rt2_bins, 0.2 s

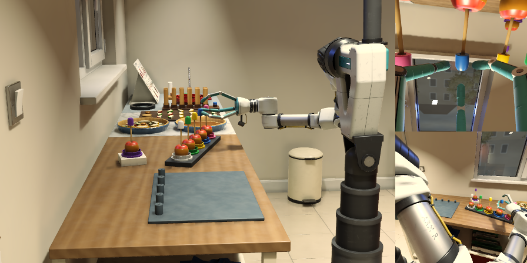R 474 -674 974, 100 7 -1, -6 91 42, 44, tips 0 -28 200, 24 15 200, -25 14 200. Base. Camera 571 1597 1379, -3 -98 -22, -100 3 -1

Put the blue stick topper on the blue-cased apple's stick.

0 120 128 158 128 128 128 191 128 128 128 128 128 128 128 128 128 128 128 128
